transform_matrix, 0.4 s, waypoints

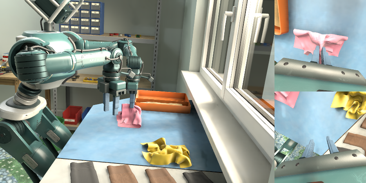R 372 -269 885, 1 1 -100, 76 -65 0, 42. L 432 10 816, 1 0 -100, 3 -100 0, 9. Base. Camera 520 -1227 1242, -5 96 -28, 100 7 6
right matrix: 0.647 0.763 0.007 0.372 0.762 -0.647 0.007 -0.269 0.010 0.001 -1.000 0.885; gripper: 0.042
left matrix: 1.000 0.030 0.005 0.432 0.030 -1.000 0.000 0.010 0.005 0.000 -1.000 0.816; gripper: 0.009
base: 0.000 0.000 0.000

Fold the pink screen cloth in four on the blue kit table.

right matrix: 0.647 0.762 0.008 0.372 0.762 -0.647 0.008 -0.269 0.011 0.001 -1.000 0.885
left matrix: 1.000 0.030 0.005 0.434 0.030 -1.000 0.003 0.010 0.005 -0.002 -1.000 0.799; gripper: 0.008
